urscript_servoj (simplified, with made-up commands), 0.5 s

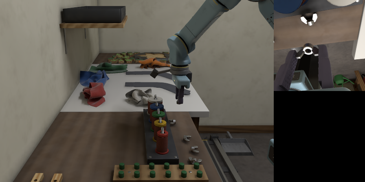R joints 7 34 -33 108 11 53 109, 471 -250 104, 0 0 -100, 5 -100 0, 37. Torso joints 467. Base. Camera 635 700 444, -1 -95 -32, -100 1 0
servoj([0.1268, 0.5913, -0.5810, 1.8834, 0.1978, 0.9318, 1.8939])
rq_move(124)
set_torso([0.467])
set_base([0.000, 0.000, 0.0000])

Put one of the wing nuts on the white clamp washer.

servoj([0.3000, 0.7256, -0.4130, 1.4508, -0.0126, 1.2105, 1.4094])
rq_move(159)
set_base([0.000, 0.000, -0.0001])
